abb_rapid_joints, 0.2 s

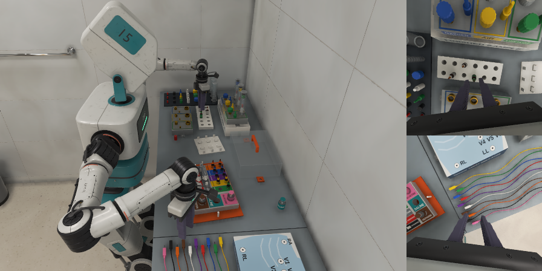R joints 127 83 -113 122 -79 99 -116, 341 -379 168, 0 0 -100, -43 -90 0, 39. L joints 84 92 -84 94 -90 91 -156, 362 560 93, 0 0 -100, 38 -93 0, 29. Torso joints 344. Base. Camera 398 -1009 994, -1 82 -58, 100 3 2
T_ROB_R: MoveAbsJ [127.0,83.5,-113.2,121.9,-79.3,99.5,-116.3], vmax, fine, tool0;
T_ROB_R: g_MoveTo 38.8;
T_ROB_L: MoveAbsJ [84.3,91.6,-83.8,93.8,-89.8,90.5,-155.7], vmax, fine, tool0;
T_ROB_L: g_MoveTo 29.0;
Set_torso [343.9];
Set_base [0.0,0.0,0.0];

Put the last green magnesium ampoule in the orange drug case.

T_ROB_L: MoveAbsJ [83.9,91.6,-84.1,93.7,-89.8,89.8,-155.6], vmax, fine, tool0;
Set_base [-0.1,0.0,0.0];
